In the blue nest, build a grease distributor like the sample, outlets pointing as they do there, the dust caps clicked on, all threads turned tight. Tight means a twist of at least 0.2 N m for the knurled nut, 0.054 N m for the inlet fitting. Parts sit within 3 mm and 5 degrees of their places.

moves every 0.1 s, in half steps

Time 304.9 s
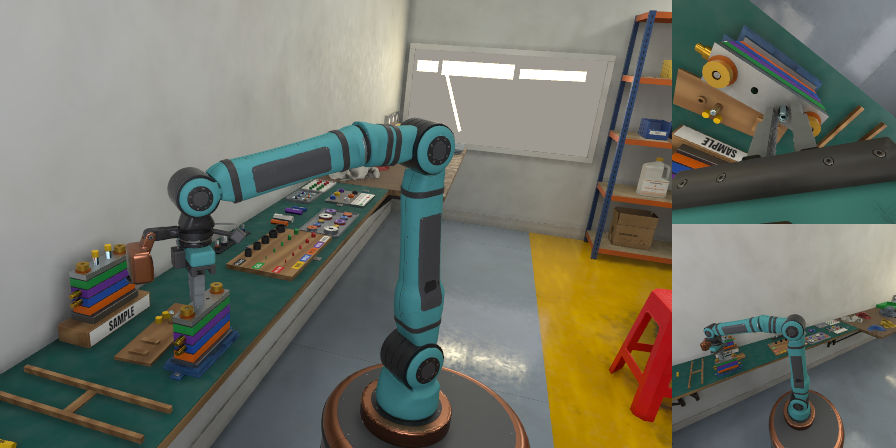C518 R439629489500600500558500419018

R502498501500370500500
R501498501500370500500
R503498501500370500500
R501498502500368500500
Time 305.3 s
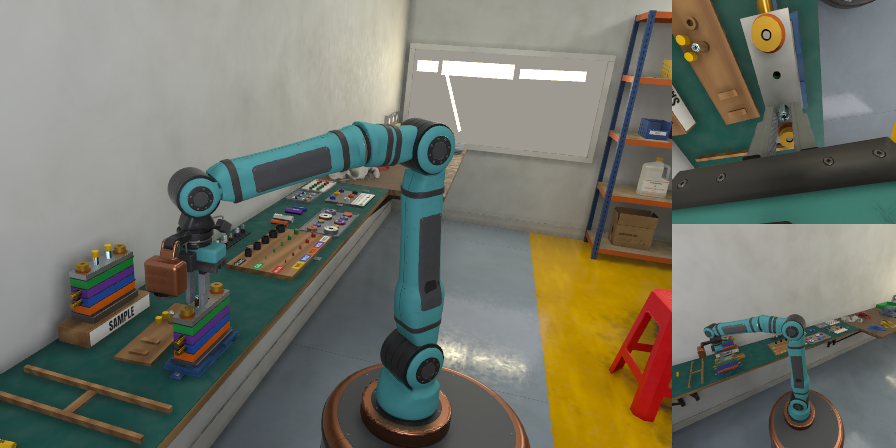C518 R439629489500600500599500484018

R502498502500368500500
R502498502500368500500
R501496502500370500500
R501496503500370500500
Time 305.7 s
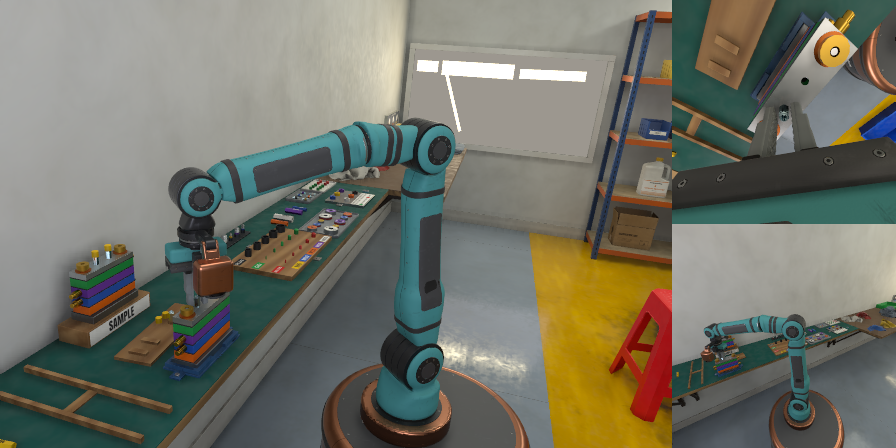C518 R439629489499600500580500560018

R502496501501370498500
R501498501501390499500
R501498502500424500500
R501498502500462500482
